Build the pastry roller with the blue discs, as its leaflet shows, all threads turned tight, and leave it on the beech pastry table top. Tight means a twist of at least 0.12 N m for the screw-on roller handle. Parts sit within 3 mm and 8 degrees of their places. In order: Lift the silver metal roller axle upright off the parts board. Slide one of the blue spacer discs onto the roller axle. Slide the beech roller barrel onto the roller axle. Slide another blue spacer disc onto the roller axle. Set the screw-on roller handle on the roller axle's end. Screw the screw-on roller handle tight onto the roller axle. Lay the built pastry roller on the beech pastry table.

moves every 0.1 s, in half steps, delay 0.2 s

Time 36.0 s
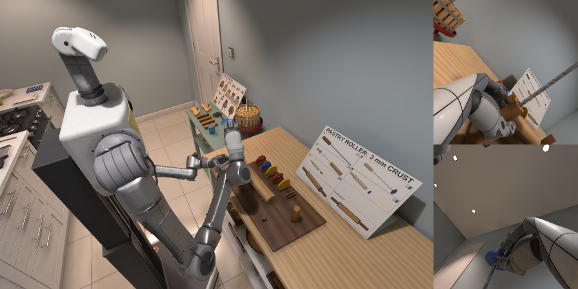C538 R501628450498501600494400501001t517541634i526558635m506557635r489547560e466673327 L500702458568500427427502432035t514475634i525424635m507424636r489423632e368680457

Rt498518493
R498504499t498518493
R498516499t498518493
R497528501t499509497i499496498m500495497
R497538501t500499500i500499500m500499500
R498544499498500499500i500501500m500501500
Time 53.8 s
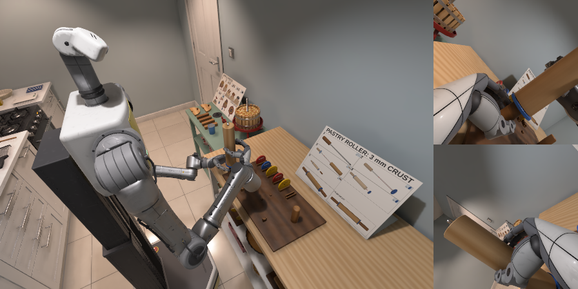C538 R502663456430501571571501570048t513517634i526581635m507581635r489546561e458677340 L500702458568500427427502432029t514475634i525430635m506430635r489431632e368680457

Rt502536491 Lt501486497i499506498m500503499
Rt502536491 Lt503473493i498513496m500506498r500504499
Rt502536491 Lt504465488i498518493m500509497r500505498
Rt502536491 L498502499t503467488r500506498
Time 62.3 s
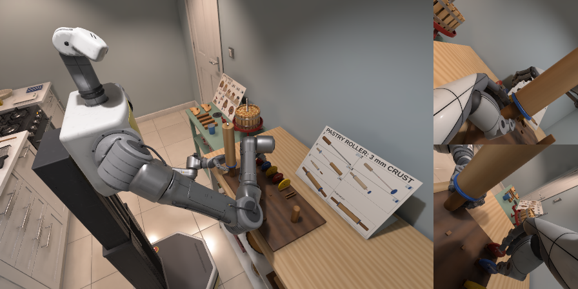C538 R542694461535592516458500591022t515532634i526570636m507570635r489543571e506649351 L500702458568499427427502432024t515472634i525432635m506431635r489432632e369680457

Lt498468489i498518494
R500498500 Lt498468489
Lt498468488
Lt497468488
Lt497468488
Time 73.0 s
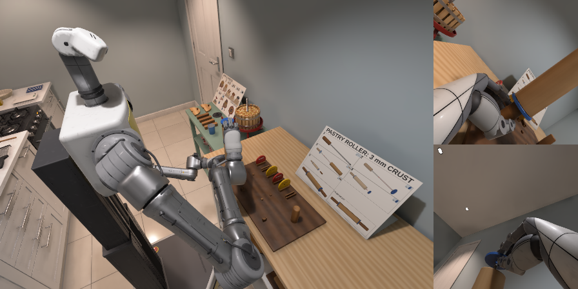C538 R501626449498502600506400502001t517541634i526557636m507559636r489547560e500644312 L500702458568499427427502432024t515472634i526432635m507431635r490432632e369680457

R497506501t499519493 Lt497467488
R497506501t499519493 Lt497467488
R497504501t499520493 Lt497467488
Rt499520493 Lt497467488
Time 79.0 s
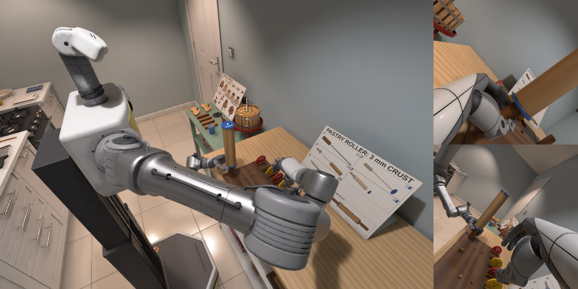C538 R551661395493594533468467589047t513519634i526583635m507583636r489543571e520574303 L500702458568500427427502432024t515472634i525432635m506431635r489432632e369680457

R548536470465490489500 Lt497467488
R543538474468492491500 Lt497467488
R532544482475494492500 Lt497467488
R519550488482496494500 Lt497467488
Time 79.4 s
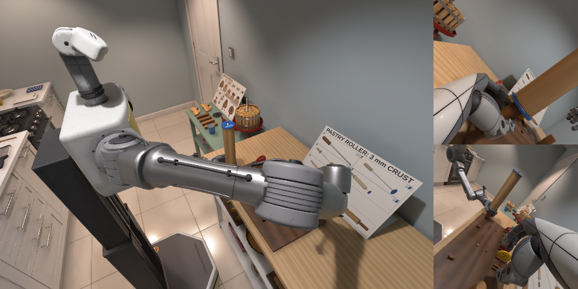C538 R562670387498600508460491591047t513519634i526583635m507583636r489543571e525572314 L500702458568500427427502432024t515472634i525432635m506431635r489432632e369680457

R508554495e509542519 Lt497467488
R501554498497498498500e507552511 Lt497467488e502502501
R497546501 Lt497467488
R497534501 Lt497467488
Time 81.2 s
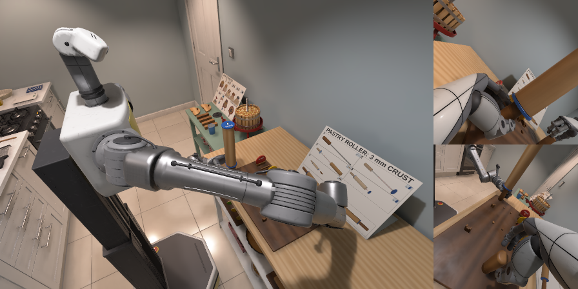C538 R565696384500600500458500591047t513519634i526583635m507583636r489543571e528591322 L500702458568500427427502432024t515473634i525432635m506431635r489432631e368680457

Lt496467488
Lt496467488
Lt496467488
Rt501505500i500496500m500496500 Lt496467488
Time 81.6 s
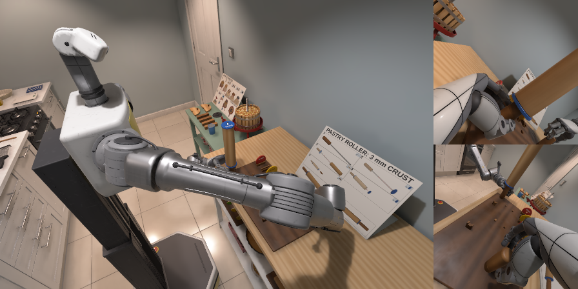C538 R565699384500600500458500591047t513519634i526583635m507583636r489543571e528593323 L500702458568500427427502432024t515473634i525432635m506431635r489432631e368680457

Rt501506500i500495500m500494500 Lt496467488
Rt501506500i500495500 Lt496467488
Rt501505500i500495500m500494500 Lt496467488
Rt501504500i500495500m500494500 Lt496467488
Rt501504500i500495500m500494500 Lt496467488
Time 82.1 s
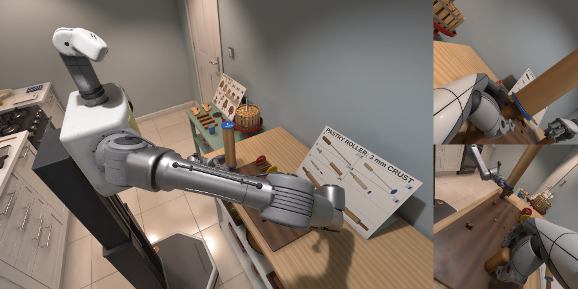C538 R565699384500600500458500591036t514525634i526578635m507577636r489543571e528593323 L500702458568500427427502432024t515473634i525432635m506431635r489432631e368680457

Rt501504500i500495500m500494500 Lt496467488
Rt501504500i500495500m500494500 Lt496467488
Rt500499500i500495500m500499500 Lt496467488
Rt500502499i500499500m500498499 Lt496467488
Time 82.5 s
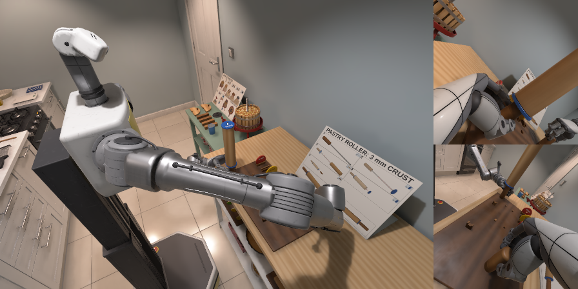C538 R565699384500600500458500591026t515529634i526572636m507571636r489543571e528593323 L500702458568500427427502432024t515473634i525432635m506431635r489432631e368680457

Rt501511498i499497499m500495498r500500499 Lt496467488
Rt502520495i499494498m499492497r500500497 Lt496467488
Rt502517496 Lt496467488
Rt501516496i499492498m499491497r500500497 Lt496467488
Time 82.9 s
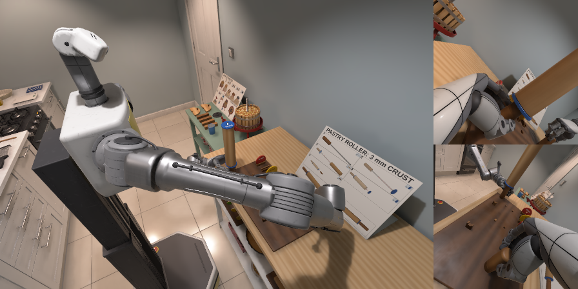C538 R565699384500600500458500591024t515529634i526570636m507569636r489544571e528593323 L500702458568500427427502432024t515473634i525432635m506431635r489432631e368680457

Rt501515496r500500497 Lt496467488
Rt501516496r500500497 Lt496467488
Rt501516496r500500497 Lt496467488
R499492502t501516496m500492497r500501497 Lt496467488
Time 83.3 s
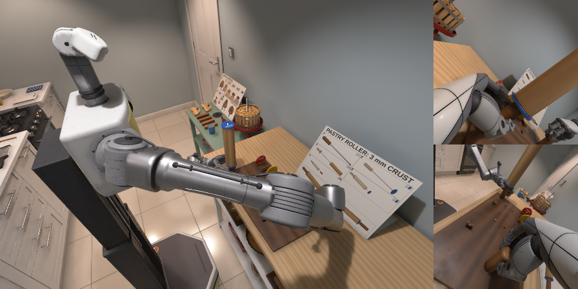C538 R565699384500600500458500591023t515530634i526570636m506569636r489544566e528593323 L500702458568500427427502432024t515473634i525432635m506431635r489432631e368680457

R499482502t501516496r500501497 Lt496467488
R495466504t501516496r500501497 Lt496467488r501505498
R490448506500496500500t501516496r500501498 Lt496467488
R482434515500490500500t501516496 Lt496467488
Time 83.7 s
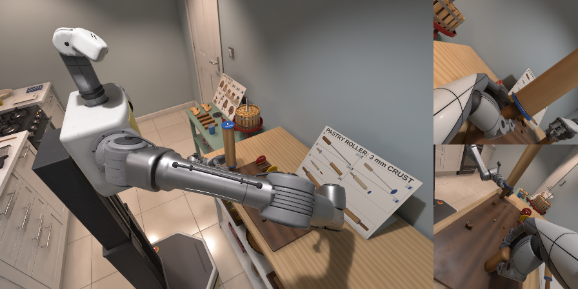C538 R565697385500600500458500591023t515530634i526570636m506569636r489545563e528590322 L500702458568499427427502432024t515473634i525432635m506431635r489432631e368680457

R469426528500484500500t501516496r500501499 Lt496467488
R458422540499478502500t501518494i499491497m500491496r500501499 Lt496467488
R451420548499474502500t501520494i498490497m500490496e505438524 Lt496467488
R446420552501470503500t501522493i498489497m500489496 Lt496467488
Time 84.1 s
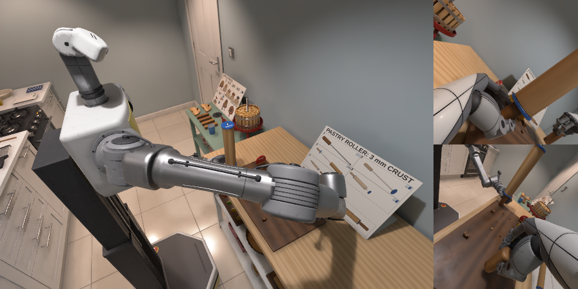C538 R561683389501600500450500587023t515530634i526570636m506569636r489546561e528579321 L500702458568499427427502432024t515472634i525432635m506431635r490432631e368680457

R444420553501470503500t501522493 Lt496467488
R444420553499470502500t501522493 Lt496467488
R444418553499470502500t501522493 Lt496467488
R443420554499468502500t501522493 Lt496467488r500505499
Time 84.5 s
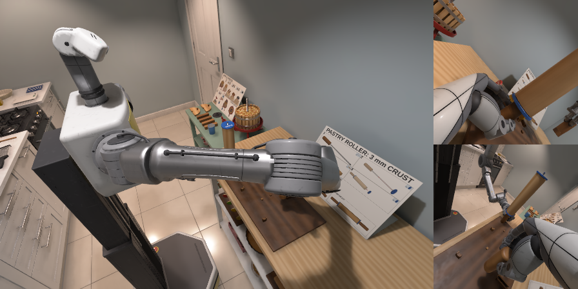C538 R550666399500600501433500575023t515530634i526570636m507568636r489546560e529566326 L500702458568499427427502432024t515472634i525432635m506431635r490432631e368680457

R443420554501468503500t501522493 Lt496467488
R443420554501470503500t501522493 Lt496467488
R444420553499470502500t501522493e496452551 Lt496467488
R444420553499470502500t501522493 Lt496467488
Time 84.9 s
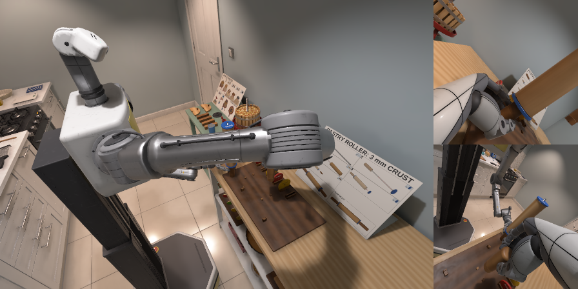C538 R539650410500600501418499558023t515530634i526570636m507569636r489546560e528556334 L500702458568499427427502432024t515472634i525432635m506431635r490432632e368680457

R444420553499470502500t501522493 Lt496467488
R444420553499470502500t501522493 Lt496467488
R444422553499470502500t501522493 Lt496467488
R444422553501470503500t501522493 Lt496467488
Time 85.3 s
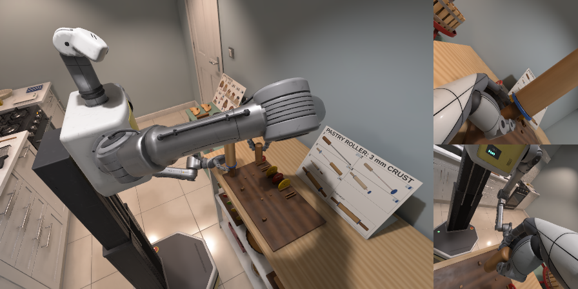C538 R527633422499600500408499538023t515530634i526570636m507569636r489546560e527546344 L500702458568499427427502432024t515472634i525432635m506431635r490432632e368680457

R446422552502470501500t501522493 Lt496467488
R447424550500470500500t501522493e482462562 Lt496467488
R449428547499472502500t501522493e480464562 Lt496467488
R456440539499478502500t501522493 Lt496467488
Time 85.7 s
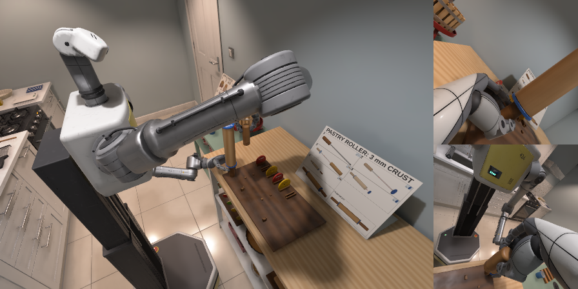C538 R515614434499600500401499514023t515530634i526570636m507569636r489546560e523538356 L500702458568499427427502432024t515472634i525432635m506431635r490432632e368680457

R468458527500484500500t501522493i498489496 Lt496467488
R482474515500490500500t501522493 Lt496467488
R492488505t501522493 Lt496467488
Rt500519495i499491497m500491496 Lt496467488
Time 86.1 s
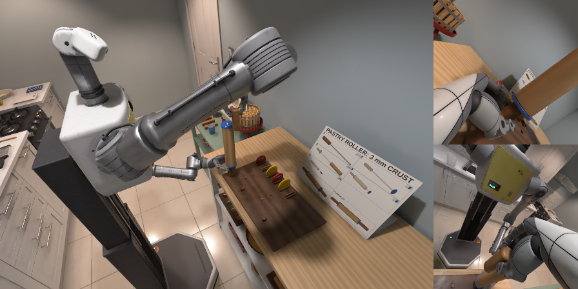C538 R508605440499600500400499501023t515530634i526570635m507568636r489546560e520533364 L500702458568499427427502432024t515472634i525432635m506431635r490432632e368680457

Rt500515496i499492498m500492497 Lt496467488r499506498
Rt500515496 Lt496467488
Rt500516496 Lt496467488
R497500501t500516496 Lt496467488
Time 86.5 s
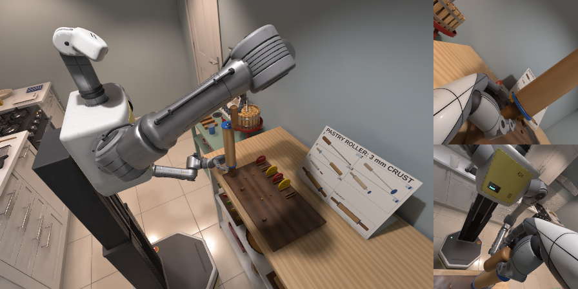C538 R508604441498600500400498500023t515530634i526570635m507568636r489546560e520533364 L500702458568499427427502432024t515473634i525432635m506431635r489432632e368680457

R493500508500494500500t500516496 Lt496467488
R489500519500486500500t500516496 Lt496467488
R481502535501478498500t500516496 Lt496467488
R475502546501472498500t500516496 Lt496467488
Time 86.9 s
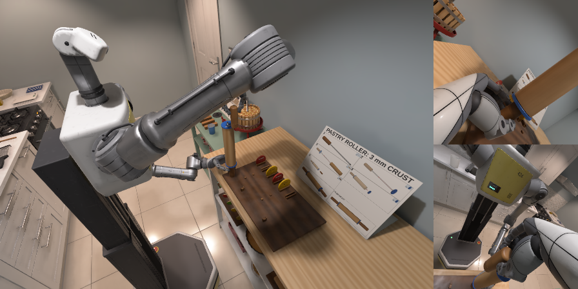C538 R507605443498600500400498496023t515530634i526569635m507568636r489546560e520534367 L500702458568499427427502432024t515472634i525432635m506431635r489432632e368680457

R472504551499468497500t500516496 Lt496467488
R473504549499468497500t500518495 Lt496467488
R479502539501476498500t500521494i498490497m499490496 Lt496467488
R486500524501476498500t501523493i498489497m499489496 Lt496467488
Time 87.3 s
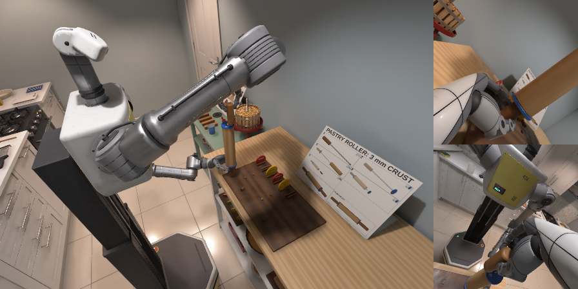C538 R503606452499600500403499477023t515530634i526569635m507568636r489546560e517536382 L500702458568499427427502432025t515473634i525432635m506431635r489432632e368680457

R493500508501448498500t501522493 Lt496467488
R497498501501418498500t500522493e469504565 Lt496467488
R497498501500402500500t500522493m500489495 Lt496467488
R497498501498396499500t500522493 Lt496467488
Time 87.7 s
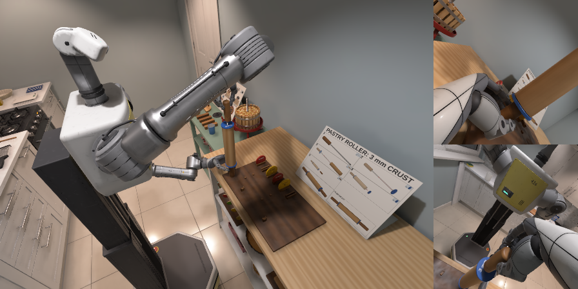C538 R501606456500600501415500447023t515530634i526570635m507568636r489546560e513538393 L500702458568499427427502432024t515473634i525432635m506431635r489432632e368680457

R498498499499396497500t500522493e451472548 Lt496467488
R498498496499396497500t500522493e442450535 Lt496467488
R499496495499398497500t500522493e440438523 Lt496467488
R499496495499398497500t500522493 Lt496467488
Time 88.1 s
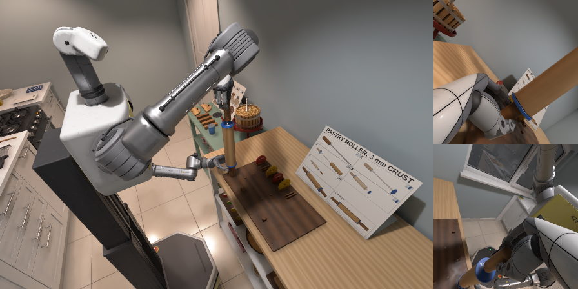C538 R501606457499600501484501401023t515530634i526569636m507568636r489546560e504532403 L500702458568499427427502432025t515473634i525432635m506432635r489432631e368680457

R500496496499396497500t500522493e473456491 Lt496467488
R500498496499396497500t500522493 Lt496467488
R500498496501396498500t500522493 Lt496467488
R500498496500396500500t500522493e504464454 Lt496467488
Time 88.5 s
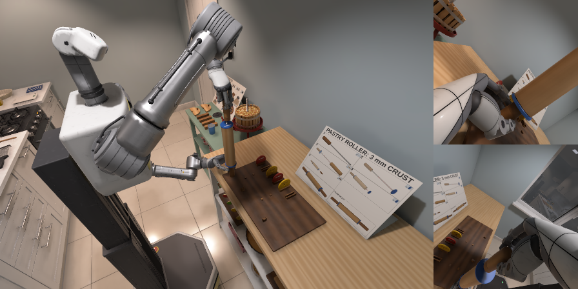C538 R500606457500600500548500412023t515530634i526569635m507568636r489546560e497522401 L500702458568499427427502432024t515473634i525432635m506431635r489432631e369680457

R500496496500398500500t500522493e519476444 Lt496467488
R498496496501398498500t500522493 Lt496467488
R498498496503396499500t500522493 Lt496467488
R499498497502396501500t500522493 Lt496467488
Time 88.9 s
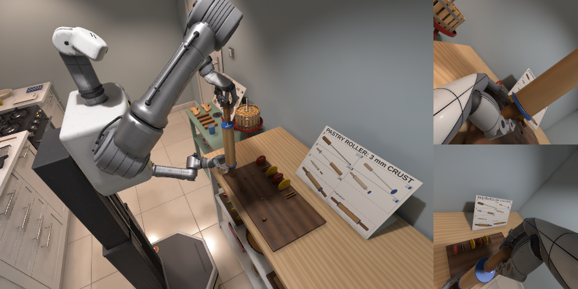C538 R501606457500600499595500469023t515530634i526569636m507568636r489546560e500517390 L500702458568499427427502432024t515473634i525432635m506431635r489432631e369680457

R500498496500396500500t500522493 Lt496467488
R499498495502398501500t500522493 Lt496467488
R499498495502398501500t500522493e555540398 Lt496467488
R499498495502396501500t500522493 Lt496467488r501505498
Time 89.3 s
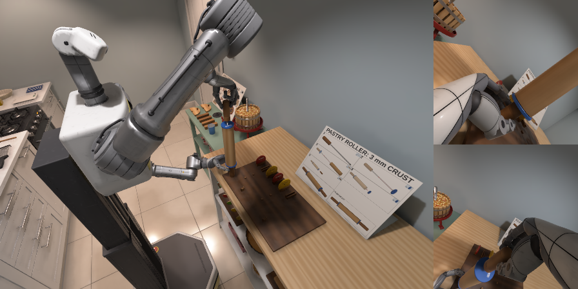C538 R501606457501600499590500544023t515530634i526569635m507568636r489546560e511520371 L500702458568499427427502432024t515473634i525432635m506432635r489432631e369680457

R498498496502398501500t500522493 Lt496467488
R499498497502404504500t500522493 Lt495467488
R503500499504438500500t500522493 Lt495467488
R500504500505476499500t500522493 Lt495467488r500505499
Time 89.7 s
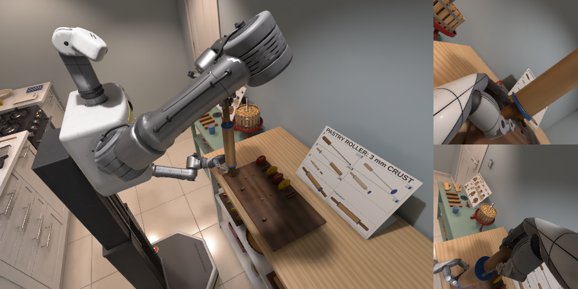C538 R500606456502600498536501593023t515530634i526569636m507568636r489546560e521533354 L500702458568499427427502432024t515473634i525432635m506431635r489432631e369680457

R494504499t500522493e501502494 Lt496467488
Rt500522493 Lt496467488
Rt500522493 Lt496467488
Rt500522493 Lt496467488
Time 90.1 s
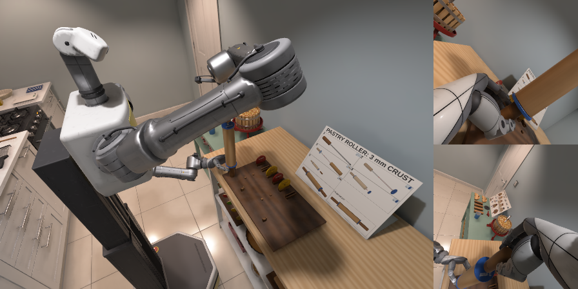C538 R500607456502600501518499598023t515530634i526569636m507568636r489546560e522535352 L500702458568499427427502432024t515472634i525432635m506431635r490431632e368680457

Rt500522493 Lt496467488
Rt500522493 Lt496467488
Rt500522493 Lt496467488
Rt500522493 Lt496467488
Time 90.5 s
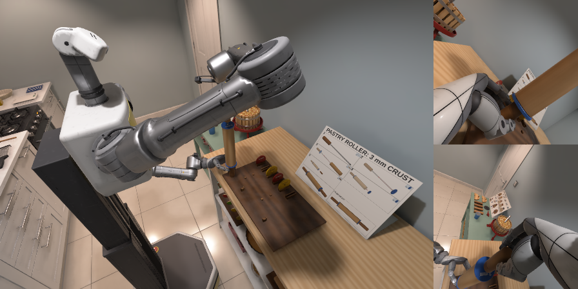C538 R501607456502600501518499598023t515530634i526569636m507568636r489546560e522535352 L500702458568499427427502432024t515473634i526432635m506431635r490432632e368680457

R498500499t500522493 Lt496467488
Rt500522493 Lt496467488
Rt500522493m499490496 Lt496467488
R498498499t500522493 Lt496467488
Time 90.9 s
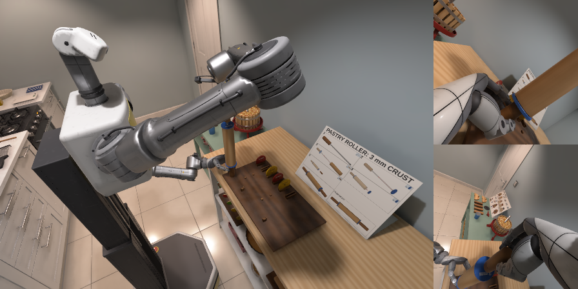C538 R501607456502600501518499598023t515530634i526569636m507568636r489546560e523535352 L500702458568499427427502432024t515473634i526432635m506431635r490432632e369680457

R498500499t500522493 Lt496467488
R498504499t500522493 Lt496467488
R497508498502500501500t499522493 Lt496467488
R497508501t499522493 Lt496467488
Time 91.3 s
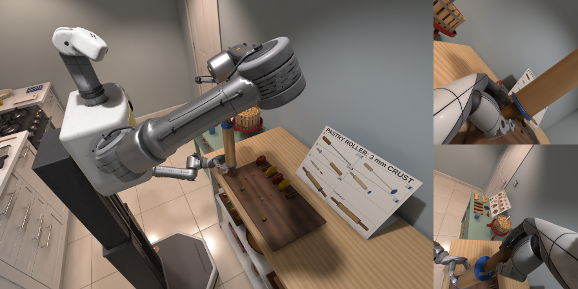C538 R501607456502600501518499598023t515530634i526570636m507568636r489546560e523536352 L500702458568499427427502432024t515473634i526432635m506431635r490432632e369680457

R498508499t499522493 Lt496467488
R498506499t499522493 Lt496467488r499506498
R498506499t499522493 Lt496467488
R498506499t499522493 Lt496467488r500506498
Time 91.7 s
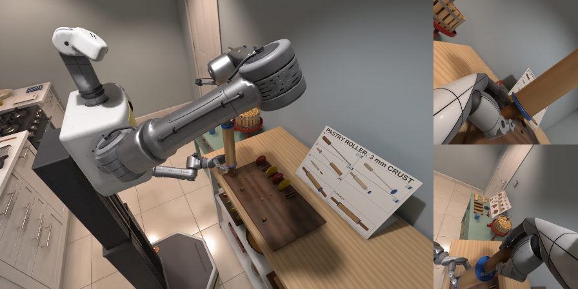C538 R501609456501600502518498598023t515530634i526570636m507568636r489546560e523537352 L500702458568499427427502432024t515473634i526432635m506431635r490432632e369680457

Rt499522493 Lt496467488
Rt499522493 Lt496467488
R496498500t499522493 Lt496467488
Rt499522493i498489496 Lt496467488
